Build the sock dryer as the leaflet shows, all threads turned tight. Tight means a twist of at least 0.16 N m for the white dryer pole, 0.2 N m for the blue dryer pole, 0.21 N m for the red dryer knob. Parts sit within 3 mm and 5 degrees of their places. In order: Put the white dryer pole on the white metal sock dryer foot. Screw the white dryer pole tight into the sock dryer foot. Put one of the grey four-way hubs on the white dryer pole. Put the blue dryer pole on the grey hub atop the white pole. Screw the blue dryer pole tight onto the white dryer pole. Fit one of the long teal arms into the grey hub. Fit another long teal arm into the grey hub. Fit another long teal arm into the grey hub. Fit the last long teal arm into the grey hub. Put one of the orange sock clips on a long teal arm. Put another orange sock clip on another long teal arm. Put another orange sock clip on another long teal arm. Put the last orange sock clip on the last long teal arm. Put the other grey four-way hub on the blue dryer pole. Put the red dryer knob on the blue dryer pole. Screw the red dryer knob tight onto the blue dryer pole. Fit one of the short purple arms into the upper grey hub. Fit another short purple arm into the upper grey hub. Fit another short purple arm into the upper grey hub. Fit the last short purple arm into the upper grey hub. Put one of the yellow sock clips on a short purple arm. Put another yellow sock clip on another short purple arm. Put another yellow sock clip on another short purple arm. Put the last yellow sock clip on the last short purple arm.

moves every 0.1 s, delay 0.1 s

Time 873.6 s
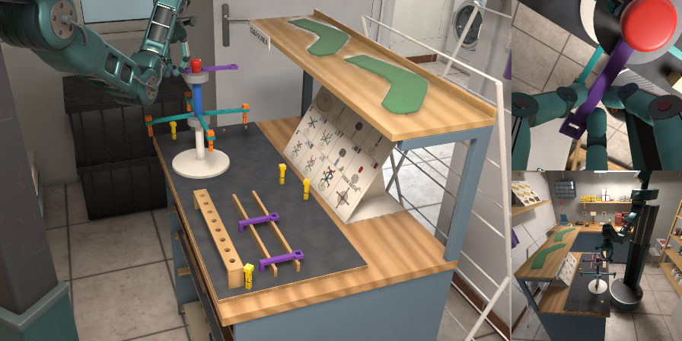C530 R441624599497600506534506406013t500482653i511507652m488507652e432608530

R500503499t500506497i498496498m501496498
Rt500502499i499499500m500499500
Rt500499500i501500500m499500500
Rt500499500i501501500m499501500
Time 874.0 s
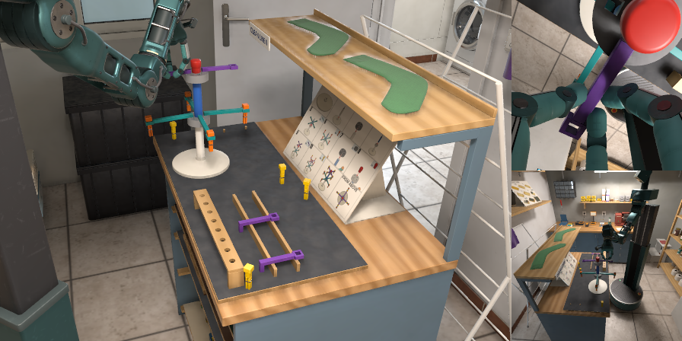C530 R441625599497600506534506406014t500481653i511507652m488507652e432609529

Rt500499500i502501500m498501500
Rt500498499i503502500m497502500
Rt500497499i504502500m496502500
Rt500497500
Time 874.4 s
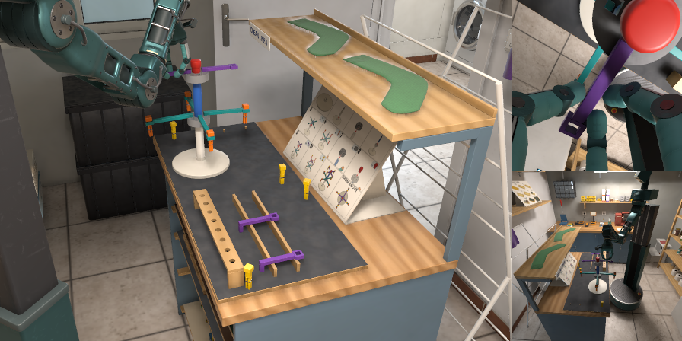C530 R441625599497600506534506406019t500479653i514508652m485508652e432609529

Rt500499500i504502500m497502500
Rt500501500i503502501m498501501
hold
hold
hold
